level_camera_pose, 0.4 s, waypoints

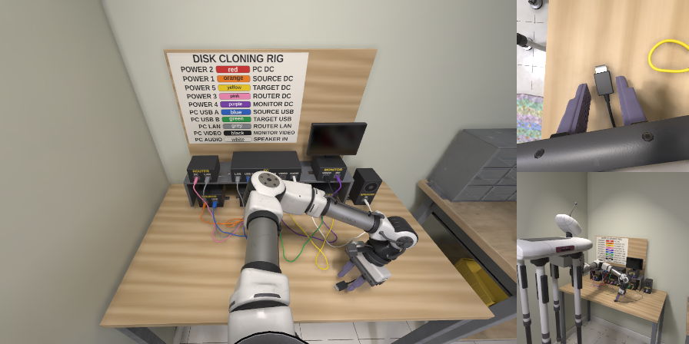R 274 632 265, -38 91 -14, -32 1 95, 32. Base. Camera 669, 0 61 79, 100 0 0
R568658316462591486468501595032 B500500500

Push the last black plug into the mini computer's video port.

R568664316462591486467501594032 B500501500
